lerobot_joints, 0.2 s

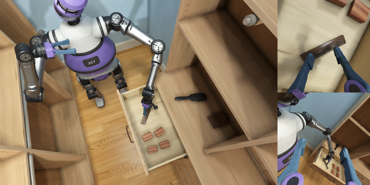R joints 75 19 -16 123 -69 85 -10, 281 -45 1400, -13 93 -36, 92 24 30, 100. L joints 72 42 -101 77 75 -47 -97, 589 277 818, 28 -13 -95, 62 -73 28, 59. Torso joints 307. Camera 945 117 2107, -37 11 -92, 35 94 -3
{"right_j1.pos": 75.3, "right_j2.pos": 19.2, "right_j3.pos": -16.1, "right_j4.pos": 122.9, "right_j5.pos": -69.4, "right_j6.pos": 85.5, "right_j7.pos": -9.5, "right_grip.pos": 100, "left_j1.pos": 71.6, "left_j2.pos": 42.1, "left_j3.pos": -101.4, "left_j4.pos": 77.3, "left_j5.pos": 74.8, "left_j6.pos": -46.7, "left_j7.pos": -96.6, "left_grip.pos": 59, "t1.pos": 307.4}

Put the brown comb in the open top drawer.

{"right_j1.pos": 75.5, "right_j2.pos": 19.2, "right_j3.pos": -16.2, "right_j4.pos": 122.8, "right_j5.pos": -69.4, "right_j6.pos": 85.5, "right_j7.pos": -9.5, "right_grip.pos": 100, "left_j1.pos": 69.8, "left_j2.pos": 40.9, "left_j3.pos": -98.7, "left_j4.pos": 75.7, "left_j5.pos": 75.3, "left_j6.pos": -47.9, "left_j7.pos": -77.0, "left_grip.pos": 61, "t1.pos": 307.1}
